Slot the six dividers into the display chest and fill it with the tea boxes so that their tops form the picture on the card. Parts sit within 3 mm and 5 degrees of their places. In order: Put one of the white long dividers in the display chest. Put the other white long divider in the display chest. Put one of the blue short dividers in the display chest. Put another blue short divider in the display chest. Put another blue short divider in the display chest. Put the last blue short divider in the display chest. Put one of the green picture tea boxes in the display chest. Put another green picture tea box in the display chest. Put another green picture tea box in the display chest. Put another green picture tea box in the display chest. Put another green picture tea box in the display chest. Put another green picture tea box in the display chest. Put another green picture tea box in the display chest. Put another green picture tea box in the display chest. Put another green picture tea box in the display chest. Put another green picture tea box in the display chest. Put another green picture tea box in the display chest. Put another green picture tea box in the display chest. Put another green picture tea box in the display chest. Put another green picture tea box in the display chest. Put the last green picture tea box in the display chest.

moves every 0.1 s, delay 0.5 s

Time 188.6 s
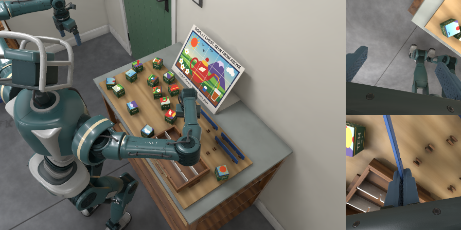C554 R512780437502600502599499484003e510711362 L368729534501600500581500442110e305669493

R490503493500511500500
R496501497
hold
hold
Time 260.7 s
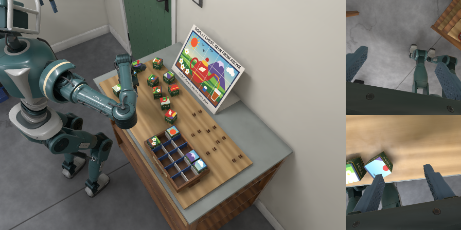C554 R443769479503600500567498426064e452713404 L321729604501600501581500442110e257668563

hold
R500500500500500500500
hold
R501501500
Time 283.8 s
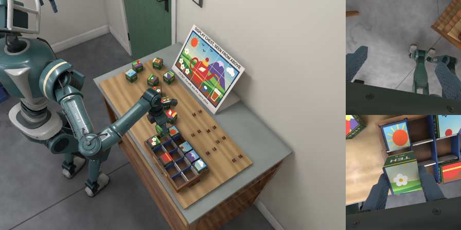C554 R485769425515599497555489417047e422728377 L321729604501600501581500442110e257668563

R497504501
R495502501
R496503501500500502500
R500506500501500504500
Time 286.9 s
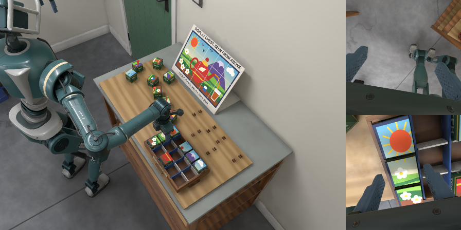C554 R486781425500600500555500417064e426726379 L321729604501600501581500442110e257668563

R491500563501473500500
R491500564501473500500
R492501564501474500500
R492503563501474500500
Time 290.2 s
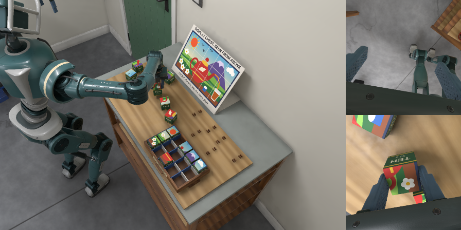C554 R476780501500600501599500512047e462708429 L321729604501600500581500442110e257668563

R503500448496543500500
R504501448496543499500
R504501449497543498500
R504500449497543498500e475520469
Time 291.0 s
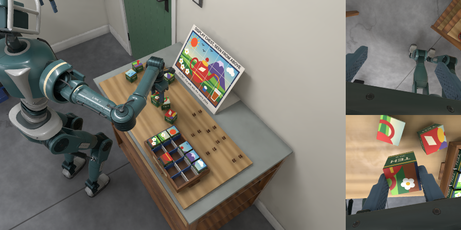C554 R478766466499600495565497424047e451714402 L321729604501600500581500442110e257668563

R504500447495543496500e474489478
R504501448496543496500e476481481
R504503450496541495500e476484483
R503504456496536495500e479494487
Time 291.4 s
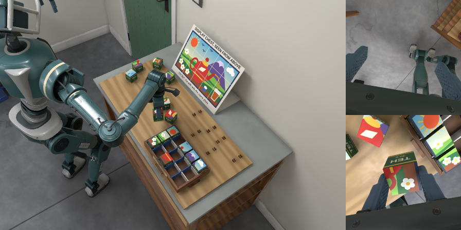C554 R480766444498600492507492401047e439723389 L321729604501600500581500442110e257668563

R503505463497530496500e484500491
R502504476498519498500
R501502488499509499500
R500501496499504499500
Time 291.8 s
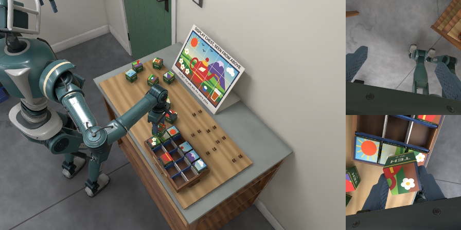C554 R481767421497599488446488417047e428719379 L321729604501600501581500442110e257668563

hold
hold
hold
R501507500
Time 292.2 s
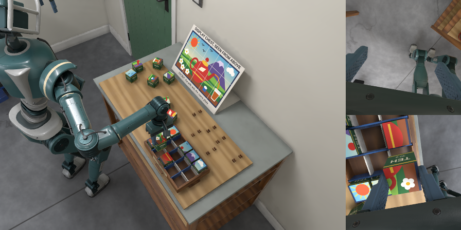C554 R482768408497599485418489443047e421718375 L321729604501600500581500442110e257668563

R501514499
R500518499
R500519499
R500516499
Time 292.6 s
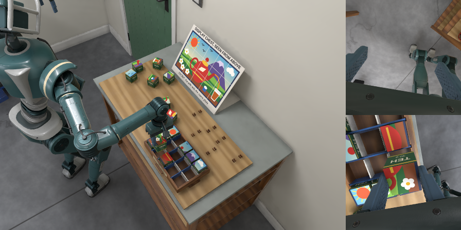C554 R482769407497599485417489445047e421718375 L321729604501600501581500442110e257668563

R500510500e498504499
R500505503
R501502505501500500500
R501503504502500499500
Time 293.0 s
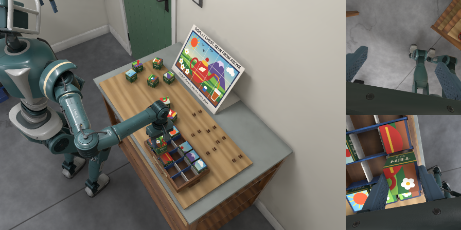C554 R483775407497599485417489445047e421718375 L321729604501600501581500442110e257668563

R500506500504500499500
R500510497507500498500
R499513496509500498500
R499514496508500498500
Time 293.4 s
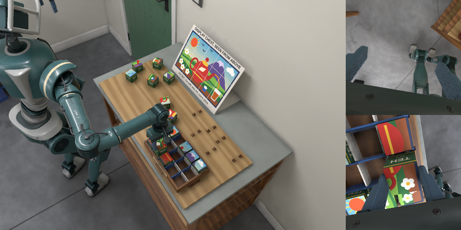C554 R483779407497599485417489445047e421719375 L321729604501600501581500442110e257668563

R500514497506500499500
R500511499504500499500
R500507499
R499503499500500500500
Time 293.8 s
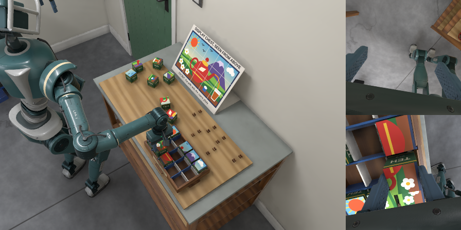C554 R483782407499600492417495445047e419720374 L321729604501600501581500442110e257668563

hold
R500501500
Re501503501
hold
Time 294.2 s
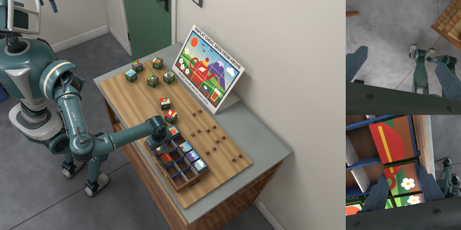C554 R483788406501600500417501444047e415722373 L321729604501600501581500442110e257668563

hold
R500501500500500500517
hold
hold
R500500500
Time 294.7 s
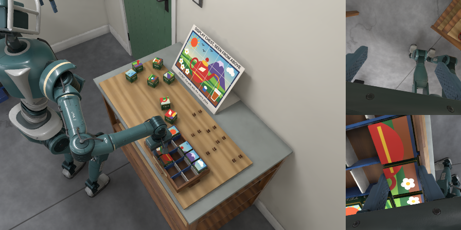C554 R483788406501600500417501444047e415722373 L321729604501600501581500442110e257668563

R500498500
R500491500
R500484500
R499480501
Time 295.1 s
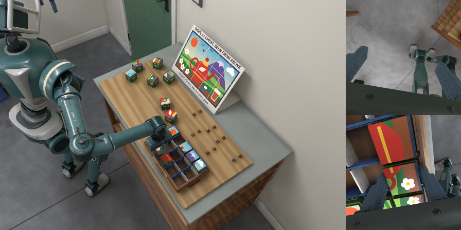C554 R482788406501600500417501444056e415722373 L321729604501600500581500442110e257668563

R498479504500498501500e500500500
R494487517500493500500
R489495532500487500500
R483499547500481500500
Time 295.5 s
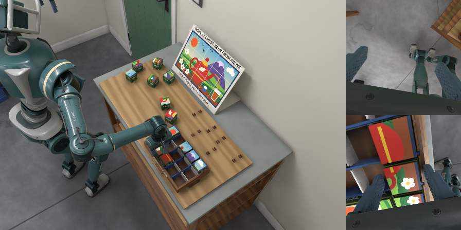C554 R483786406501600500417501444064e415722373 L321729604501600501581500442110e257668563

R480500557500476500500e518499508
R478500561500475500500e524500512
R478500561500475501500e530497516
R478500561500475501500e535494521
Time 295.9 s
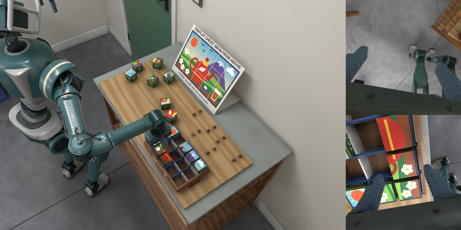C554 R481779409501600500420501441064e415721373 L321729604501600501581500442110e257668563

R477500561500474500500e538494527
R478499562501474500500e540492532
R478500561501475500500e541492540
R478500561500475501500
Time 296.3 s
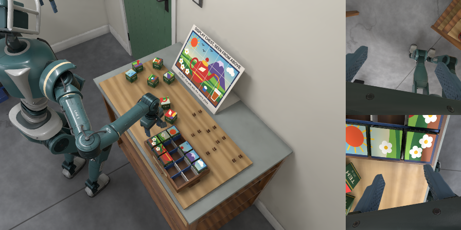C554 R473778432501600500443500418064e422720376 L321729604501600500581500442110e257668563

R478500561500475500500
R478500560501475500500
R479499561501475500500
R479500562501475501500
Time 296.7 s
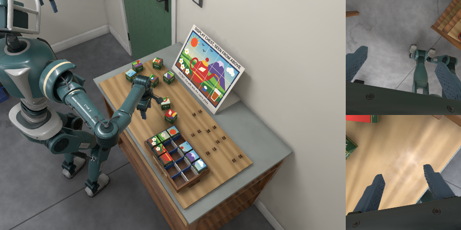C554 R463778459500600500478500402064e439717388 L321729604501600501581500442110e257668563

R478501561501475501500e515491569
R478502561501475500500
R479504560501475499500
R480507555500477500500
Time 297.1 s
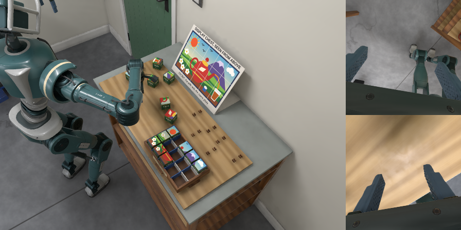C554 R453779485500600500516500401064e456713411 L321729604501600501581500442110e257668563

R483507546500481500500
R489505530501488500500
R495503516501494500500
R499502506501498500500
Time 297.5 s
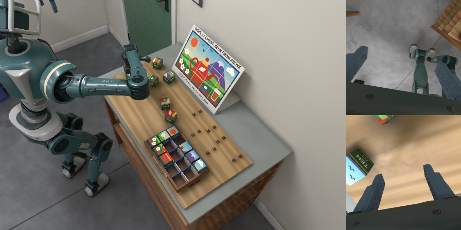C554 R444779512500600500551500414064e463710440 L321729604501600501581500442110e257669563

hold
hold
hold
R500506499
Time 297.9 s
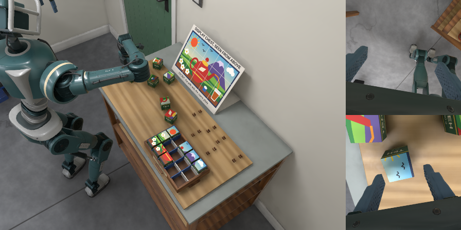C554 R436782531500600499573500432064e461711462 L321729604501600501581500442110e257669563

R500512499
R500516499
R500515500
R500511500
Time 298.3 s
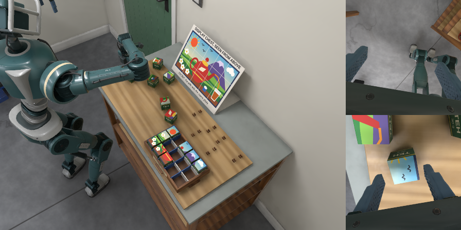C554 R436782533500600500574500433064e461711463 L321729604501600501581500442110e257669563

R500506500500500500479
R500503500
hold
hold
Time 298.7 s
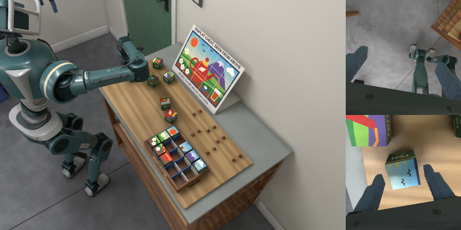C554 R436788532500600500574500433064e461713464 L321729604501600501581500442110e257669563

hold
hold
R500499500
R500492499
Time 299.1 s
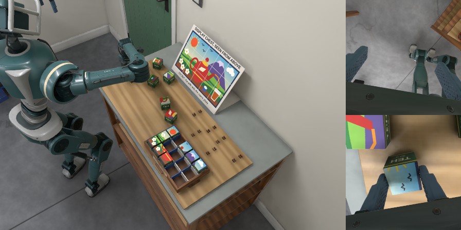C554 R436790533500600500574500433048e461715464 L321729604501600501581500442110e257669563

R502481496500499500500
R509466486500496500500
R517454474500491499500
R524455460499486499500
R529465450498483498500
R532481446498482498500
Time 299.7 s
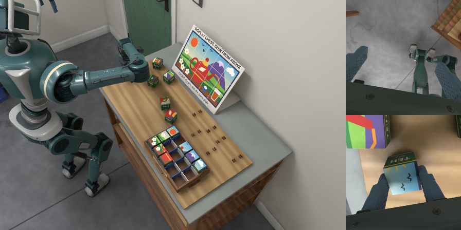C554 R436789532500600500574500433047e461714464 L321729604501600500581500442110e257669563

R533493445498481498500
R534499445498481498500
R533500445498482498500
R533500446498482498500
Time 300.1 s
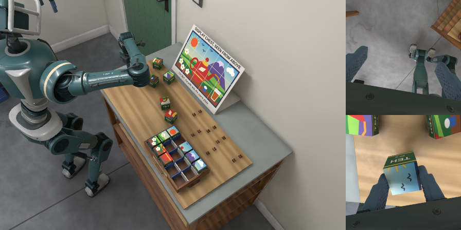C554 R443772522501600501582499443047e463708449 L321729604501600500581500442110e257669563

R533500446498481498500
R533501445498481498500
R532501446498481498500
R533500447497481498500e474513468
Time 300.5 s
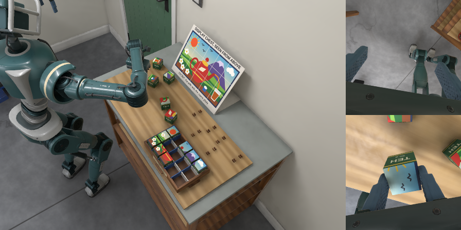C554 R457766498504600500595496468047e460710423 L321729604501600500581499442110e257669563

R533500446497481498500e476513473
R533500446497482498500e476512475
R533501446497482498500e479508480
R533502446497481498500e482508485
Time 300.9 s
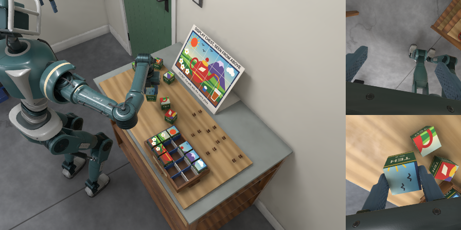C554 R471766475508600499600492495047e451715402 L321729604501600500581499442110e257669563

R533503447497481498500
R529505453497483498500
R523505461497486499500
R516503475498491499500
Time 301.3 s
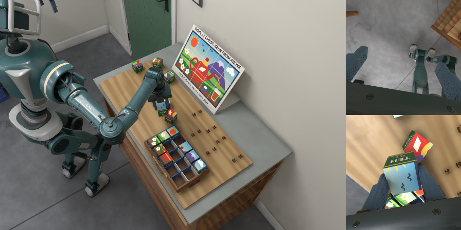C554 R486766451511599498597490523047e440720389 L321729604501600501581500442110e257669563

R509502487499495499500
hold
R501500499
hold
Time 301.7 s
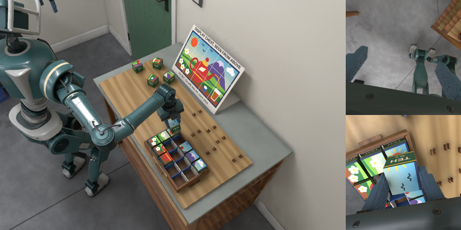C554 R499768429514599498587489548047e433722383 L321729604501600501581500442110e257668563

hold
R499507501e501504501
R499514502
R501518501
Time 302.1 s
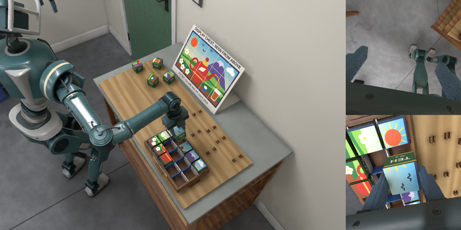C554 R504769421515599498582489556047e432722383 L321729604501600501581500442110e257669563

R501519500
R501515500
R500510500
R497505501
R495502501
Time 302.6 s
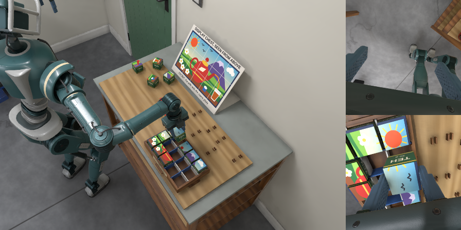C554 R504772422515599497582489556047e432723383 L321729604501600500581500442110e257669563

R497503500500500501500
R500505500501500503500
R503510500502500507500
R505513499502500509500
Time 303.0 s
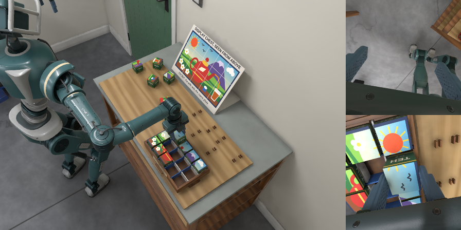C554 R504778422515599497582489556047e432722383 L321729604501600501581500442110e257669563

R504514499501500508500
R503514499501500506500
R501510500501500503500
R500507500
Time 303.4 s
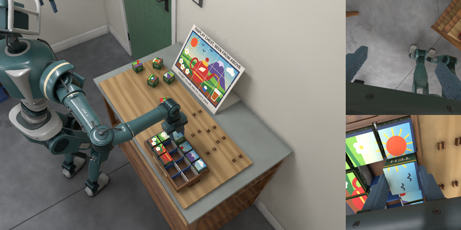C554 R503780422513599498582490556047e432722383 L321729604501600501581500442110e257669563

R500503500
hold
hold
R500501500500500500517
